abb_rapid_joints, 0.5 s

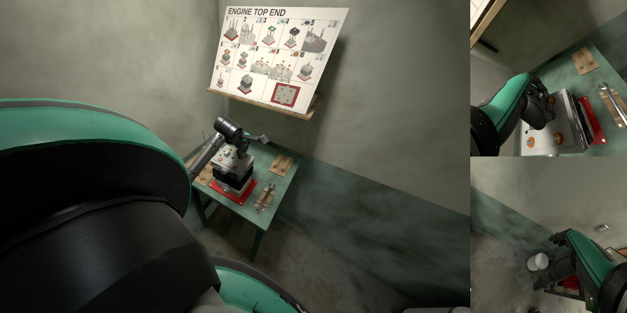R joints 18 73 28 112 78 -103 14, 377 -440 493, 0 0 -100, 100 0 0, 96, tips 15 -12 123, 21 106 124, 4 106 125, -13 107 122, -28 104 102. L joints -3 21 10 125 11 -88 21, 418 343 189, 0 0 -100, -94 -35 0, 2, tips 18 -34 106, 18 -58 107, 6 -45 63, -10 -43 56, -22 -42 51. Torso joints 405. Base. Head 43 45. Camera 63 55 640, 51 48 -71, 68 -73 -1
T_ROB_R: MoveAbsJ [18.0,72.9,28.0,112.3,77.7,-103.0,14.0], vmax, fine, tool0;
T_ROB_R: g_MoveTo 96.0;
T_ROB_R: Set_thumb [14.9,-12.0,123.1];
T_ROB_R: Set_index [21.1,105.6,124.2];
T_ROB_R: Set_middle [3.9,106.3,125.3];
T_ROB_R: Set_ring [-12.6,106.7,121.6];
T_ROB_R: Set_little [-28.2,104.4,102.2];
T_ROB_L: MoveAbsJ [-3.3,21.0,10.4,124.9,10.6,-88.0,20.8], vmax, fine, tool0;
T_ROB_L: g_MoveTo 2.3;
T_ROB_L: Set_thumb [17.6,-34.2,106.5];
T_ROB_L: Set_index [18.4,-57.8,107.4];
T_ROB_L: Set_middle [6.3,-45.3,63.2];
T_ROB_L: Set_ring [-10.2,-43.1,56.1];
T_ROB_L: Set_little [-22.0,-41.7,51.4];
Set_torso [404.8];
Set_base [0.0,0.0,0.0];
Set_head [43.0,44.9];

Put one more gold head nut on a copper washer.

T_ROB_R: MoveAbsJ [18.1,72.9,27.9,112.3,77.7,-102.9,14.0], vmax, fine, tool0;
T_ROB_L: MoveAbsJ [-5.2,27.5,14.9,121.4,32.1,-81.6,0.0], vmax, fine, tool0;
T_ROB_L: g_MoveTo 0.4;
T_ROB_L: Set_thumb [18.0,-40.4,104.3];
T_ROB_L: Set_index [19.6,-51.1,103.7];
T_ROB_L: Set_middle [6.3,-45.4,63.2];
T_ROB_L: Set_ring [-10.7,-42.7,56.4];
T_ROB_L: Set_little [-21.6,-41.7,51.4];
